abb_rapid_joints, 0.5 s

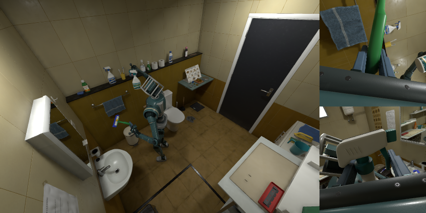R joints 119 56 -67 87 -2 72 -40, 317 -152 711, -26 96 -1, 96 26 0, 63. L joints -27 42 -10 117 3 32 95, 380 187 166, 72 -63 29, -48 -14 87, 23. Torso joints 510. Base. Camera -264 1173 1374, 15 -74 -66, -99 -15 -7
T_ROB_R: MoveAbsJ [119.1,55.8,-67.4,87.0,-1.6,71.8,-40.1], vmax, fine, tool0;
T_ROB_R: g_MoveTo 62.9;
T_ROB_L: MoveAbsJ [-26.8,42.3,-10.4,117.0,2.7,32.0,94.9], vmax, fine, tool0;
T_ROB_L: g_MoveTo 23.2;
Set_torso [509.5];
Set_base [0.0,0.0,0.0];

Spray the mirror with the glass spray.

T_ROB_R: MoveAbsJ [119.3,55.5,-67.5,87.0,-1.6,71.5,-39.8], vmax, fine, tool0;
T_ROB_R: g_MoveTo 60.5;
T_ROB_L: MoveAbsJ [-26.9,42.3,-10.2,116.8,2.7,32.7,94.8], vmax, fine, tool0;
T_ROB_L: g_MoveTo 0.8;
Set_base [44.0,49.0,12.7];
